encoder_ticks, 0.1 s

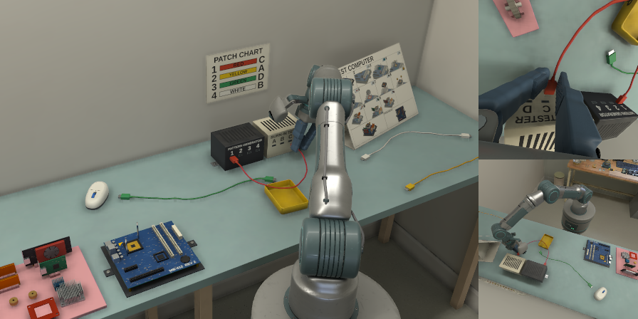R joints 22 60 53 14 75 -39, 701 -202 873, -5 28 -96, -21 94 28, 16. Torso joints 137. Base. Camera -792 472 1909, 79 -25 -56, -29 -96 2
2295,2735,2654,2212,2905,1606,16,137,0,0,2048

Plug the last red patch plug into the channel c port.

2294,2742,2638,2212,2915,1609,0,137,0,0,2048
